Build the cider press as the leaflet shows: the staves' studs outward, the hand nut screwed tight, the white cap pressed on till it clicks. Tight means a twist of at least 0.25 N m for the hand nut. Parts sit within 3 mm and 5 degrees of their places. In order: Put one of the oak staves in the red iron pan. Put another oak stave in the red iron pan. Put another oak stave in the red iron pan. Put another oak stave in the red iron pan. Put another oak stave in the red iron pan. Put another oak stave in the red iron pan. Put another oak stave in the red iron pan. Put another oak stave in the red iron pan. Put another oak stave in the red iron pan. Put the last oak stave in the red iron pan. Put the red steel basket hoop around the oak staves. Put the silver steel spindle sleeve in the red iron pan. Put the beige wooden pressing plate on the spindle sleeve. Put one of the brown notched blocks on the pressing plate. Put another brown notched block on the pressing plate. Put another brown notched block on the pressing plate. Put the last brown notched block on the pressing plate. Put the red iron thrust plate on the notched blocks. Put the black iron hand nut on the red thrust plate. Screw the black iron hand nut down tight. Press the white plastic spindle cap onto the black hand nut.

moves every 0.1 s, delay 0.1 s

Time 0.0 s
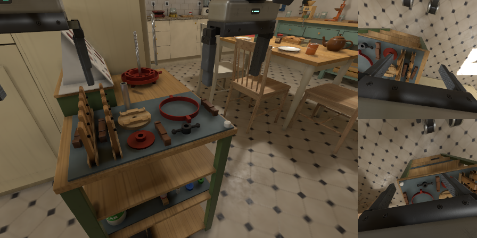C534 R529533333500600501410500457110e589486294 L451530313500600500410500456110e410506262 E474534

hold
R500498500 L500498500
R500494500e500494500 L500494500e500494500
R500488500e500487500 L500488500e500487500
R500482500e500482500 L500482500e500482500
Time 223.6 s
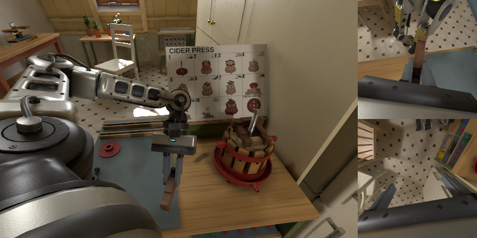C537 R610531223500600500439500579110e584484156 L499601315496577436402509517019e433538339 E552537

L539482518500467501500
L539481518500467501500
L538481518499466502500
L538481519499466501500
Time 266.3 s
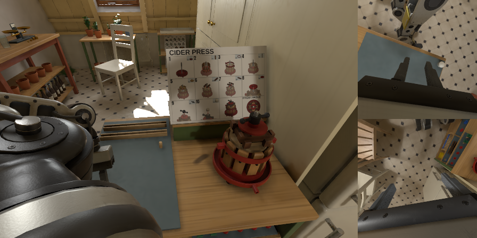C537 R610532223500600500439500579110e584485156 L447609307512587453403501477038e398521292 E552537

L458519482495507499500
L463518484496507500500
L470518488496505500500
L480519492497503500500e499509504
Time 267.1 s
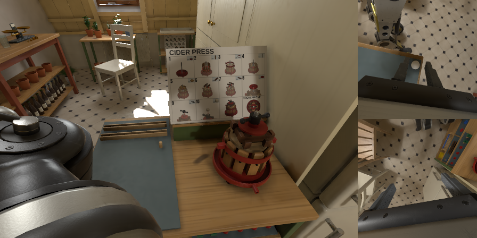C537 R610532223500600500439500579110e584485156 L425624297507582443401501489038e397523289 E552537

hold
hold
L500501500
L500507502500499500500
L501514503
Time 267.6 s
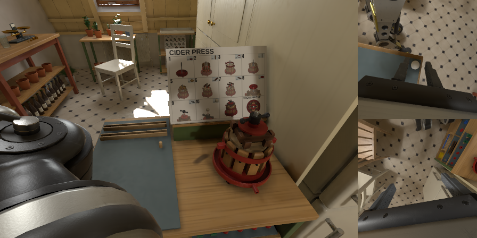C537 R610532223500600500439500579110e584485156 L424624298506582443401500489038e397523290 E552537

L501516503
L500515501
L500512500
L500508500
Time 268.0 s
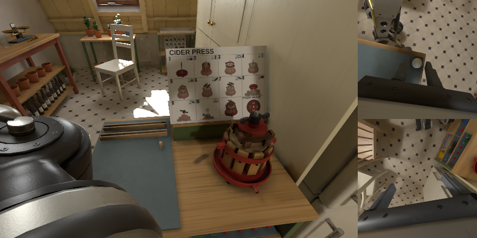C537 R610532223500600500439500579110e584485156 L425631298507582443401500489038e398527294 E552537

L500504500
hold
hold
L500500501500500500462
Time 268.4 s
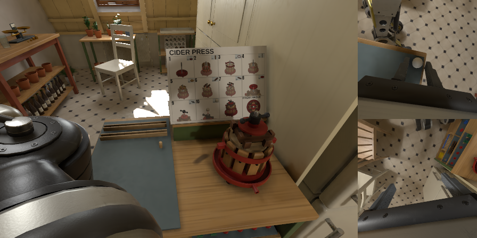C537 R610532223500600500439500579110e584485156 L425633298507582443401500489038e398528296 E552537

Le499504497
hold
hold
L500498500
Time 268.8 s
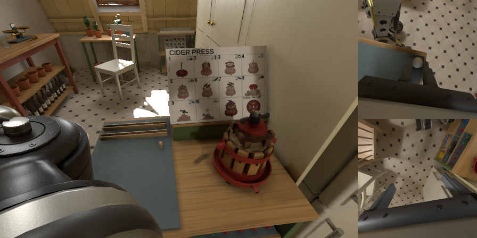C537 R610532223500600500439500579110e584485156 L425633299507582443401500489023e398529295 E552537

L503487501500499500500
L507475502500498500500
L520471507500496500500
L533473513499494500500
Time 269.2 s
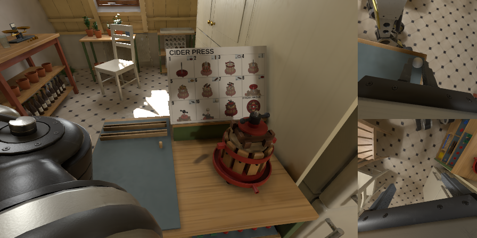C537 R610532223500600500439500579110e584485156 L427625300508582444401500486023e397525293 E552537

L541476517499494500500e502502509
L546477519499494500500e503507514
L548478520500493499500
L548479520500493499500
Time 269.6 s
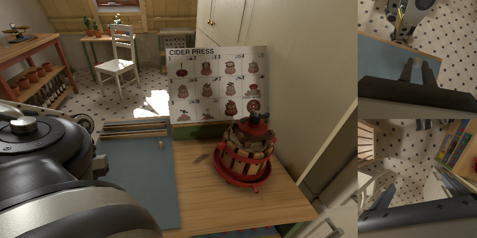C537 R610532223500600500439500579110e584485156 L446614307513582444403500477023e398525296 E552537

L547479520500493499500
L547479520500493500500e509512524
L547479519500493500500e511511526
L547478519500493499500e516509529
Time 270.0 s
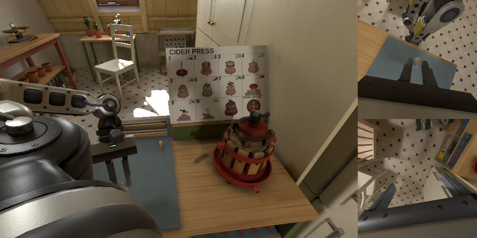C537 R610532223500600500439500579110e584485156 L467604316519582446406500467023e402528307 E552537

L547479520500492499500e519507530
L546479520500492500500e521509530
L547478520500493500500
L547479520500493499500
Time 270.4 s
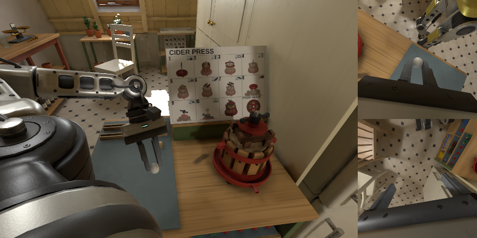C537 R610532223500600500439500579110e584485156 L488595325525582448410500457023e410533320 E552537

L546479520500493499500
L546479520500493500500
L547479520500493500500
L547479520501493499500
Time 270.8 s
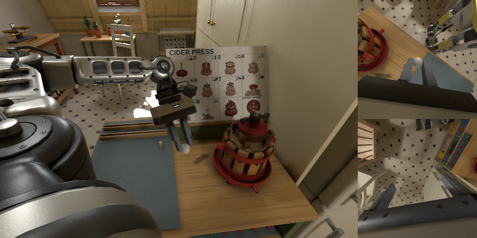C537 R610532223501600500439500579110e584485156 L509586333530582451415499447023e424534333 E552537

L547479520501493499500
L546478520500493500500
Re500500500 L546478520500493500500e540495517
L546479520501493499500e541493514
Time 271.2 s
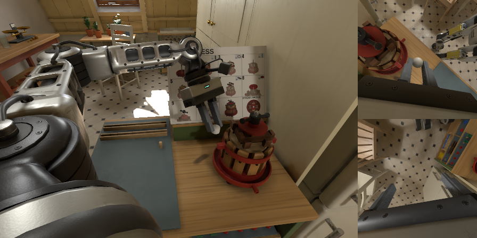C537 R610532223501600500439500579110e584485156 L530576342535582454421499439023e441535343 E552537

L546479520501493499500e542491511
L544481519500493500500
L540484517500494500500
L534488515501495499500
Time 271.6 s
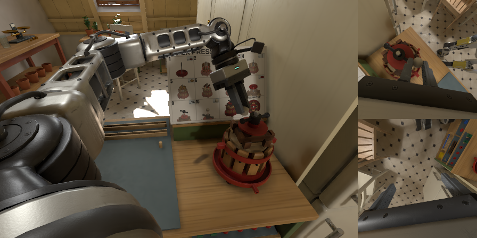C537 R610532223501600500439500579110e584485156 L550567350539582458428499431023e459531348 E552537

L525498512501496499500
L517507508
L508507505500499500500
L502503502
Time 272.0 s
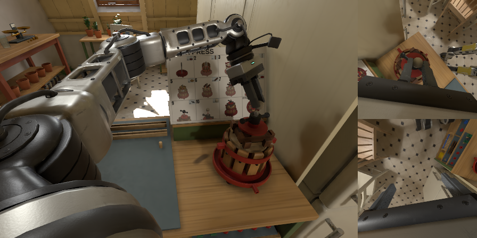C537 R610532223501600500439500579110e584485156 L561566355542582460431500428023e471530348 E552537

hold
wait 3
L499500500
hold
hold
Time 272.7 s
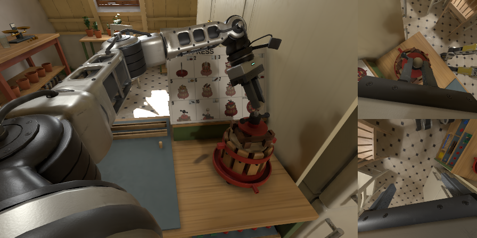C537 R610532223500600500439500579110e584485156 L561567355542582460431500428023e472531348 E552537

hold
L500501500
L500502500
L499504500
L499504500
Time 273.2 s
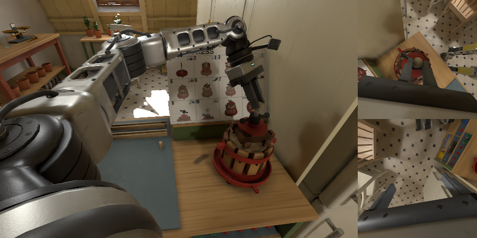C537 R610532223500600500439500579110e584485156 L560567355542582460431500428023e472531348 E552537

L500504500
L500504500
L500505500
L500505500
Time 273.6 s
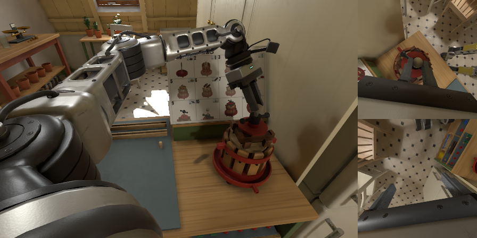C537 R610532223500600500439500579110e584485156 L560569355542582460431500428023e471532348 E552537

L500505500
L500505500
L500506500
L500506500
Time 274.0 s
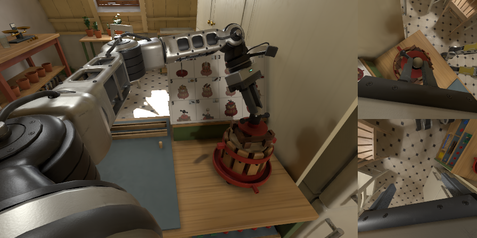C537 R610532223500600500439500579110e584485156 L560572355542582460431500428023e471532348 E552537

L499505499
L499506499
L499509499
L499511499
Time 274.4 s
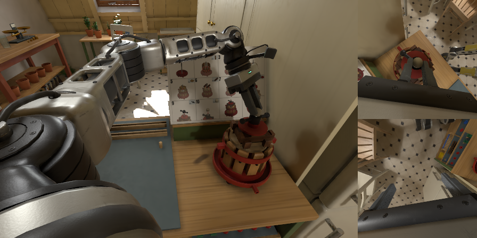C537 R610532223501600500439500579110e584485156 L561573355543581461431501427023e471533349 E552537

L499512499
L500500501500500500500
L499501500500500502500
hold
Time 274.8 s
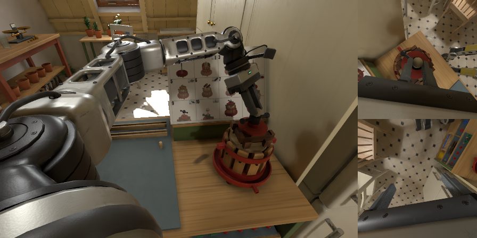C537 R610533223500600500439500579110e584485156 L560573355543581460431501427023e471533349 E552537

hold
hold
hold
L499499499500501502500
L499498499
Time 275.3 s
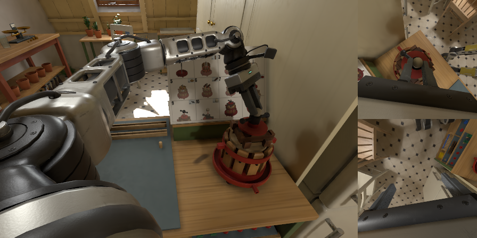C537 R610532223500600500439500579110e584485156 L560573355543581461431501427023e471533349 E552537

hold
hold
L499498499500500500514
L499498499499500500513
hold
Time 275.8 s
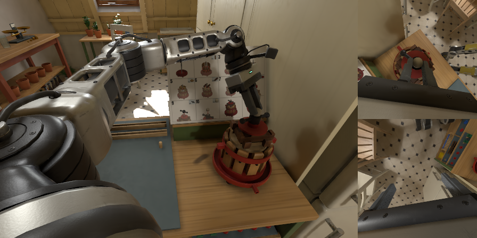C537 R610532223500600500439500579110e584485156 L560573355542582461431501428027e471533348 E552537

L500499500500500500500
L499493501
L496481504
L488473504502500502500
